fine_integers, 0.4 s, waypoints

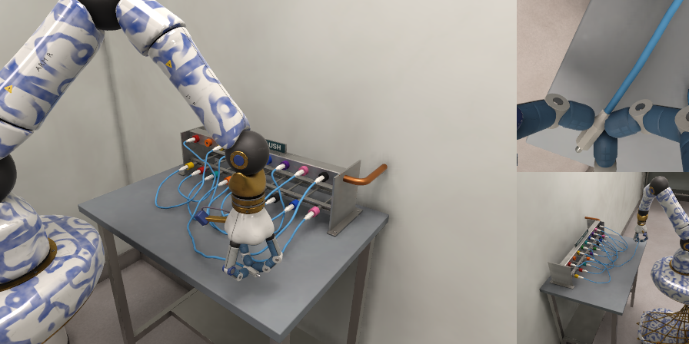R 373 -286 50, 1 1 -100, 100 -2 1, 9, tips 0 -16 132, 7 6 130, -9 8 131. Base. Camera -45 -648 511, 71 57 -41, 63 -78 0
37307,-28614,4966,22435,21913,203,873,0,-1571,13240,745,607,13000,-903,756,13107,0,0,0

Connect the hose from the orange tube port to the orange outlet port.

40314,-21378,10533,19172,24560,1118,0,0,-890,12845,477,211,12700,-467,246,12708,9,-2,-1
